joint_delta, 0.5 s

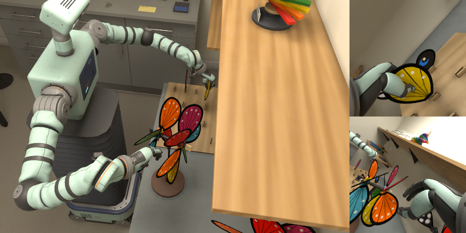R joints 7 78 31 102 142 -86 1, 411 -403 1227, 25 35 -90, 70 58 41, 26, tips 13 20 104, 20 59 106, 5 58 105. L joints 51 49 -46 79 63 -67 55, 613 274 931, 2 0 -100, -100 4 -2, 0, tips 14 -34 103, 21 -43 106, 6 -42 105. Torso joints 313. Base. Camera 507 -881 1994, -4 66 -75, 99 10 3

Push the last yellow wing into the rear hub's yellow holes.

R500500500500500500500501t500500500i500500500m500500500 L593561535566645341548501t509455459i490529481m496526479 B500500500
